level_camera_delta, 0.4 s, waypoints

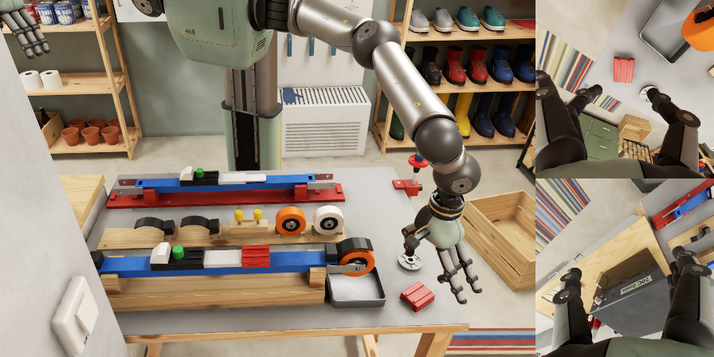R -639 318 1020, 0 100 0, 89 0 -46, 126, tips 0 -75 145, 23 74 147, 0 74 147, -23 74 147. L 323 646 575, -1 100 1, -54 -1 84, 66, tips 0 43 145, 23 -101 131, 0 -41 146, -23 -101 131. Base. Camera 768, -1 59 81, 100 2 0

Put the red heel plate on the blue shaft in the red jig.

R500500501500500500500 L499554501499500500501t500500500i500498499m500500500r500498499 B500500500
